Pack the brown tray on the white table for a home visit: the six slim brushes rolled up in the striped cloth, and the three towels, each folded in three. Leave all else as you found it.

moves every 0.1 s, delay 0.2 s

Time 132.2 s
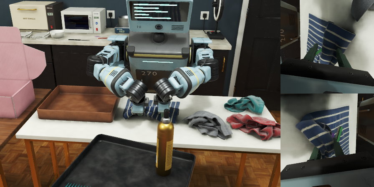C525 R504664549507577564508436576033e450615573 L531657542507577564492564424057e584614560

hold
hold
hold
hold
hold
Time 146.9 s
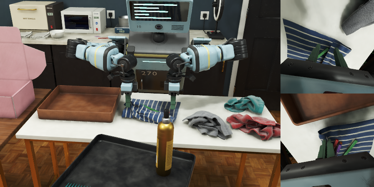C525 R489656546500600500510500599002e424598588 L542654545500600500489500401043e616591567

R497495486 L502492491
R497496489 L501494492
R498497492 L501495494
R499498495 L501497496
R499499497
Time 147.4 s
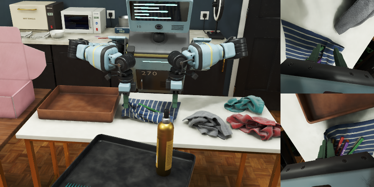C525 R487654538500600500510499599002e427598586 L543650540500600500489500401041e616590568

hold
R500500500
hold
hold
hold
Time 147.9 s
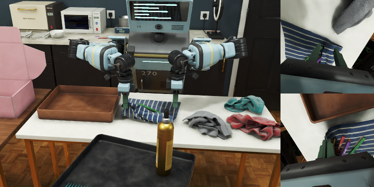C525 R487653536500600500510500599002e427598586 L544649539500600500489500401041e615590568

hold
hold
hold
hold
hold
